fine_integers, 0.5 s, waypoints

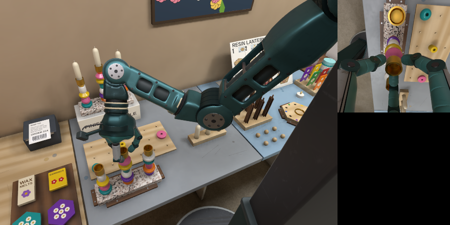R 120 410 199, 1 0 -100, 100 -9 1, 32, tips 0 -24 152, 21 12 152, -21 12 152. Base. Camera -283 315 730, 73 -7 -68, -7 -100 3
12002,40997,19900,23211,21127,148,3195,0,-2418,15247,2085,1204,15169,-2128,1229,15208,0,0,0

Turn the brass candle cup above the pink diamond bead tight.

12006,41031,19892,25521,18170,25,1258,0,-1992,15216,1516,835,15264,-2123,1168,15222,4,-5,0
